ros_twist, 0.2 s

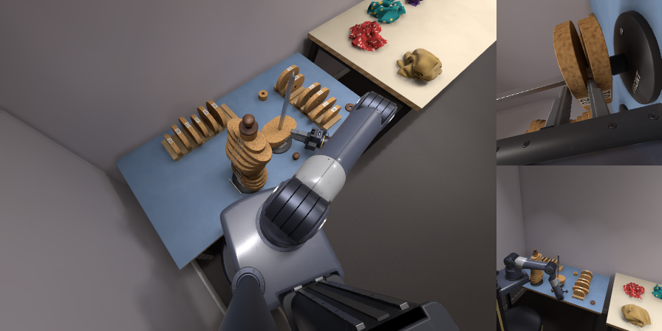R 427 -232 97, 63 78 0, 0 0 -100, 26. Base. Camera -1 132 876, 40 -14 -91, -33 -94 0

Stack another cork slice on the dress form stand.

twist: {linear: {x: -0.056, y: -0.091, z: 0.000}, angular: {x: -0.16, y: 0.22, z: -0.06}}
gripper: {position: 0.037}
cmd_vel: {linear: {x: 0.000, y: 0.000}, angular: {z: 0.00}}
